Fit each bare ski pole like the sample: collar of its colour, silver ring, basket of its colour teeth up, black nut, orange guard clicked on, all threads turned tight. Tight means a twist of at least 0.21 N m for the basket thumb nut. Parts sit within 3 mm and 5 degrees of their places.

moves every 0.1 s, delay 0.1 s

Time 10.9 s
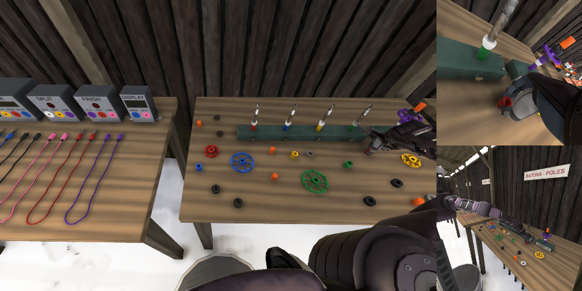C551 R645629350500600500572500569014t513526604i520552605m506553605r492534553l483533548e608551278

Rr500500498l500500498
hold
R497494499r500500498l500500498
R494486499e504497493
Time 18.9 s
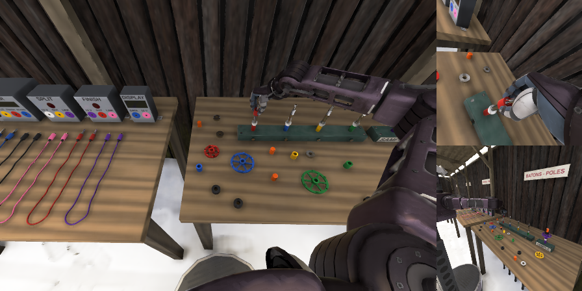C551 R536600375500600501460499592014t513525604i519551605m505552605r491536547l482535543e592547305

R499502499
R499505499
R499506499
R499505499
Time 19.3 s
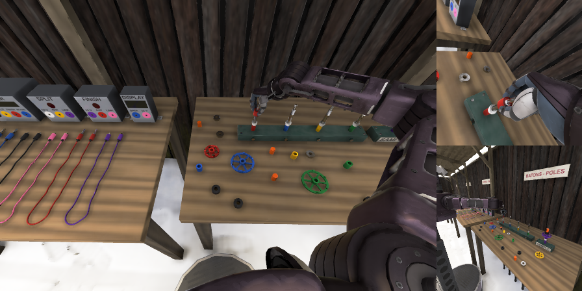C551 R536601375500600501460499592014t513525605i519551605m505552605r491536547l482535543e592547305

R499505499
R499506499
R499506499
R499505499t501516495
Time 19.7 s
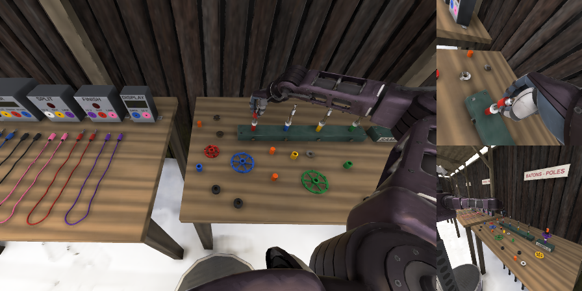C551 R536603375500600501460499592014t514525605i519551605m505552605r491536547l482535543e592548305

R499505499
R500505499
R500506499
R499506499
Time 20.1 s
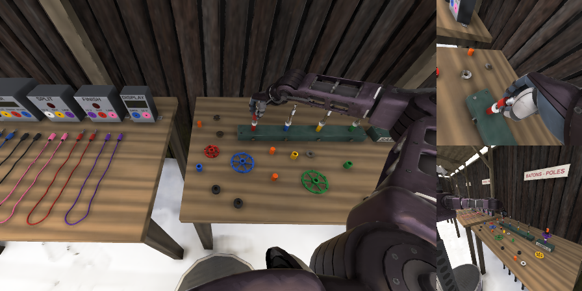C551 R536605375499600501460499592014t513525605i519551605m505552605r491536547l482535543e591549305

R499505499
R499505499
R499505499
R499506499
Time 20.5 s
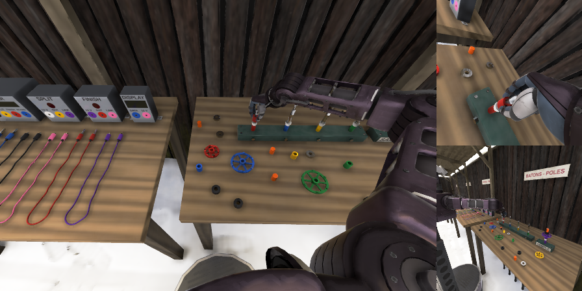C551 R536608375499600501460499592014t513525605i519551605m505552605r491536547l482535543e591550306

R500506499
R500505499
R500505499
R499499499t500516495i499493498
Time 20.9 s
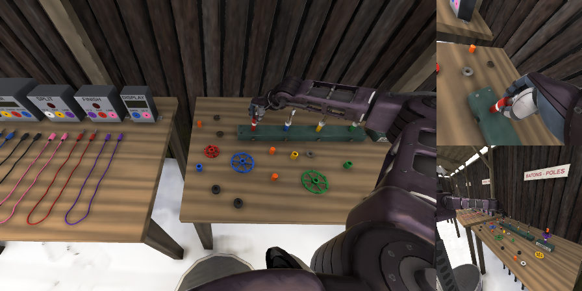C551 R536610375499600501460499592014t513525604i519551605m505552605r491536547l482535543e591551306

hold
hold
hold
hold
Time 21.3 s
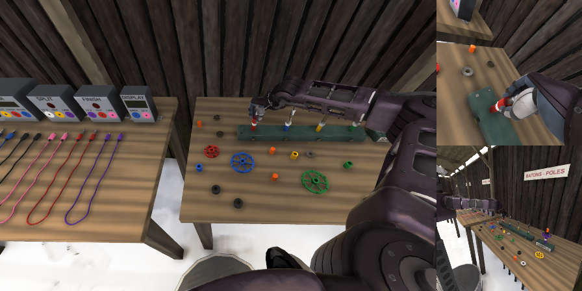C551 R536610375500600501460499592014t513525604i520551605m505552605r491536547l482535543e591550306

hold
Rt500508498i500497499m500496498
R500498499t501500500i500500501m500499500
R500491499499499499500t500498500i500502500m500502500
R499483499500498499500t500496500i500504500m500504500
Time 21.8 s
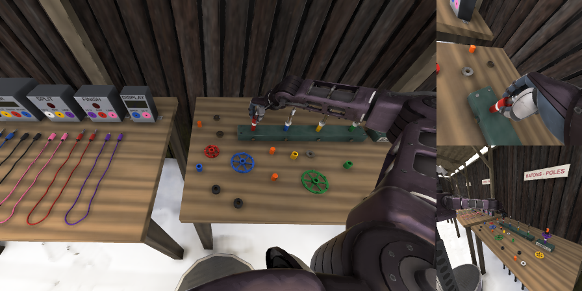C551 R536610375500600501460499592015t513524605i520552605m505553605r491536547l482535543e591550306

R496474499500497500500t500490499i500511499m500511499r500500501l500500501
R492471499500497500500t500484500i500518500m500517500r500500503l501498503
R483478499500497500500t500487500i500514500m500514500r501498504l500499503
R474492499500497500500t500493500r500498506l501498504
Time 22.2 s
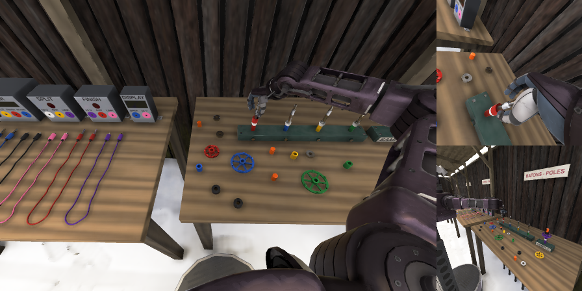C551 R534599375500600500456500590041t513513605i520565605m505566605r491536549l482534544e591548306

R464509500500497500500m500502500l500499504
R458521500500497500500r500499504
R457529500500497500500r500500502l500500502
R459533500500497500500
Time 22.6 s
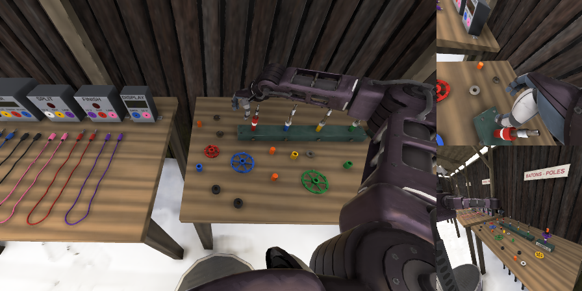C551 R519604375500600500452500588049t513509604i520570605m505570605r491534554l482533549e584549312

R465533499500497500500r500500501l501500501
R471532499501497500500
R479529499501497500500e482512508
R485526499500497500500
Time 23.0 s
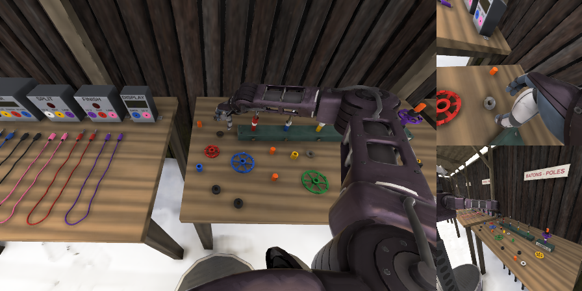C551 R506618376500600500449500586049t513508604i520570605m505570605r492534556l482533550e573555319

R492520499500497500500
R496515499501497500500
hold
R499501499
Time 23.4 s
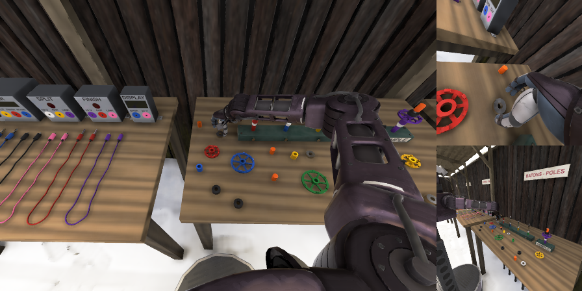C551 R503626376500600500445500584049t513508604i520570605m505570605r492534556l482533550e569559321

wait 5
R500501499
R500503499
R500505499
R500506499
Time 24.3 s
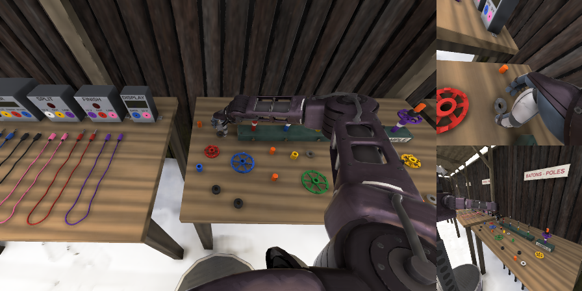C551 R503627376500600500445500584049t513508604i520570605m505570605r492534556l482533550e568560321

R500506499
R500505499
R500505499
R500505499
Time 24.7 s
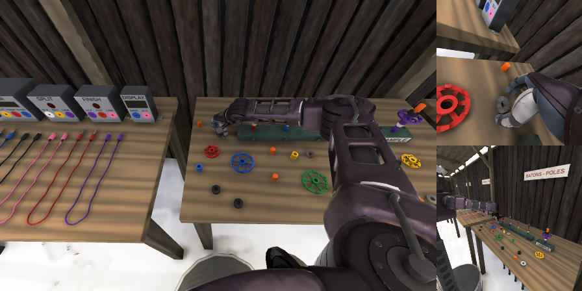C551 R503629376500600500445500584049t513508604i520570605m505570605r492534556l482533550e568561321

R499505499
R499505499
R499505499
R499505499
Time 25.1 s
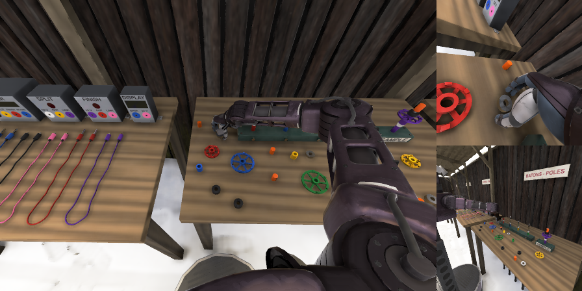C551 R503632376500600500445500584049t513508604i520570605m505570605r492534556l482533550e567563321

R500499499
R500499499
hold
hold
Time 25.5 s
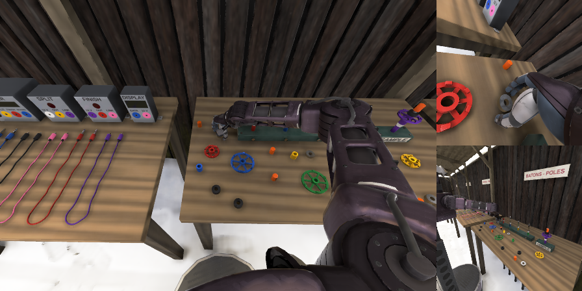C551 R503632376500600500445500584049t513509604i520570605m505570605r492534556l482533550e567563321

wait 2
Rt500505500i500495500m500495500
hold
Rt500505500i500495500
Rt500505500i500495500m500495500
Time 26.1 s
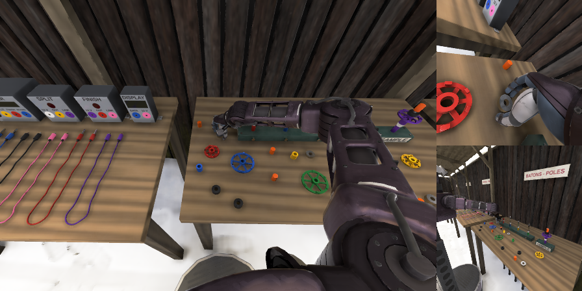C551 R503632376500600500445500584042t513512604i520566605m505566605r492534556l482533550e567563321

Ri500495500m500495500
Rt500504500i500495500
Rt500504500i500495500m500495500
Rt500504500i500495500m500495500
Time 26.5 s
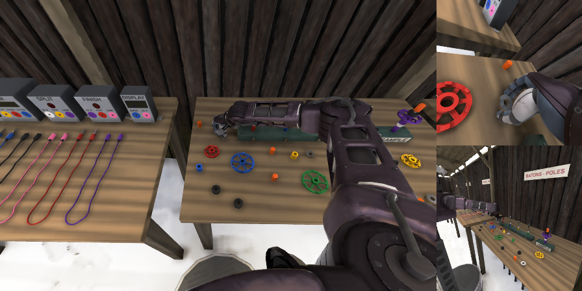C551 R503632376500600500445500584033t513515604i520561605m505561605r492534556l482533550e567563321

Rt500504500i500495500
Rt500504500i500495500m500495500
Rt500502500i500499500m500499500
Rt500510498i499496499m500497499r500500499l500500499
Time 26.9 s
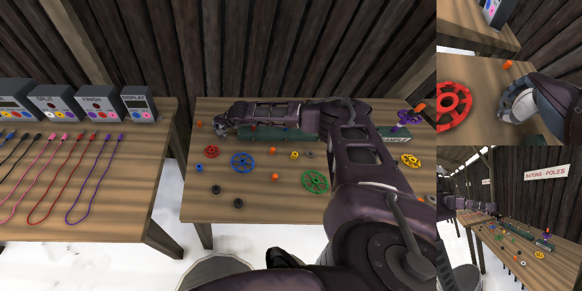C551 R503632376500600500445500584027t513517605i520556606m505557605r492534556l482533550e567563321

Rt501517496i499494498m500494497r500500497l500500498
Rt501519495i499492498m500492497
Rt502519495i499490497m500491497l501500498
Rt501514497i499492498m500493498r500500498l501501498
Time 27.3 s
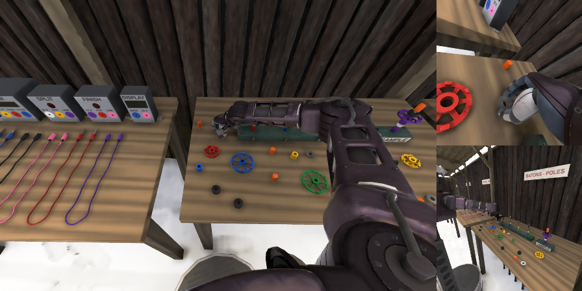C551 R503632376500600500445500584024t512520604i520556605m505556605r492534553l482533548e567563321

Rt502512497r500500498
Rr500500498l500500498
Rt502513497r500500498l500500498
R500496499
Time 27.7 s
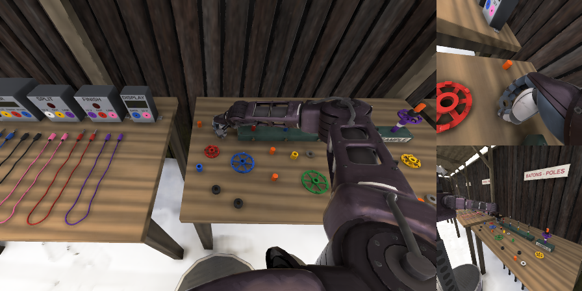C551 R503632376500600500445500584024t513519604i520556605m505556605r492534551l483533546e567563321

R502487499m500494498r500500498l500500498
R506474499
R513463499
R520455499r500501499l500501499
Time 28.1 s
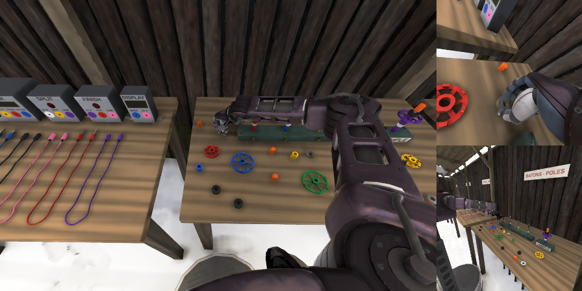C551 R505625376500600501445500584024t513519604i520556605m506556605r492534549l482533544e570560320

R525452498t502514497r500501499
R529450498t502516496i498491498m499493498
R532451498t502518495m499492497r500501499l500501500
R533454498t502519495i498490497
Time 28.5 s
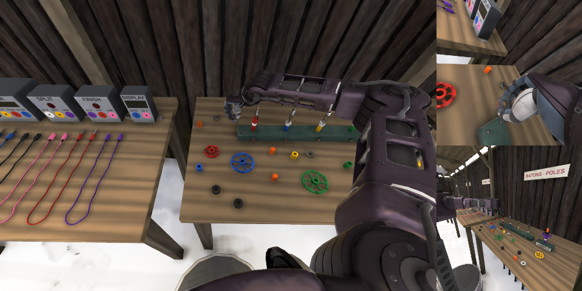C551 R516605376500600501445499584024t513519604i520556606m505556605r492534548l482534543e580551315

R533458499i499490497
R532464499r499501499
R529475499t501517496i499491497m500493498
R524486499t501513497i499492498m500495498
